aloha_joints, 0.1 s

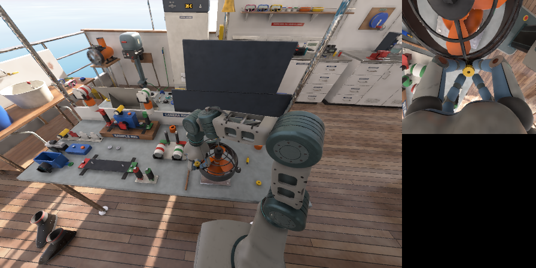R joints 25 -88 11 104 0 65 -98, 374 254 169, 0 0 -100, -95 33 0, 29, tips 0 -24 157, 25 0 157, 0 24 157, -24 0 157. Torso joints 578. Base. Head 9 45. Camera 20 176 732, 70 11 -71, 16 -99 0
[0.438, -1.540, 0.200, 1.807, -0.001, 1.132, -1.707, 0.18, 0.000, -0.024, 0.157, 0.025, 0.000, 0.157, 0.000, 0.024, 0.157, -0.024, 0.000, 0.157, 0.578, 0.000, 0.000, 0.000, 0.162, 0.785]

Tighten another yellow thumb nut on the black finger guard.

[0.433, -1.535, 0.189, 1.796, -0.001, 1.153, -1.707, 0.18, 0.000, -0.024, 0.157, 0.024, 0.000, 0.157, 0.000, 0.024, 0.157, -0.023, 0.000, 0.157, 0.578, 0.000, 0.000, -0.001, 0.162, 0.785]
